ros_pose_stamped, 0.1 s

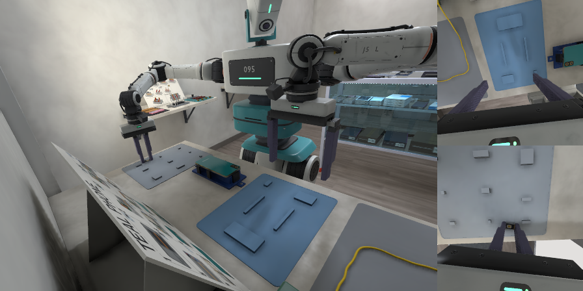R 471 -325 12, 0 0 -100, 98 -20 0, 25. L 352 289 121, 0 -1 -100, -6 -100 1, 128. Base. Camera 798 489 393, -63 -67 -40, -70 71 -10
right_pose: {position: {x: 0.4707, y: -0.3253, z: 0.0124}, orientation: {x: -0.775, y: -0.632, z: -0.001, w: 0.002}}
right_gripper: {position: 0.0245}
left_pose: {position: {x: 0.3523, y: 0.2889, z: 0.1211}, orientation: {x: 0.999, y: -0.032, z: 0.001, w: 0.004}}
left_gripper: {position: 0.1280}
base: {forward: 0.0000, left: 0.0000, turn_left: 0.000}

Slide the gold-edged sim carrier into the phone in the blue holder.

right_pose: {position: {x: 0.4710, y: -0.3254, z: 0.0121}, orientation: {x: -0.775, y: -0.632, z: 0.000, w: 0.001}}
right_gripper: {position: 0.0216}
left_pose: {position: {x: 0.3519, y: 0.2986, z: 0.1231}, orientation: {x: 1.000, y: -0.006, z: -0.001, w: 0.000}}
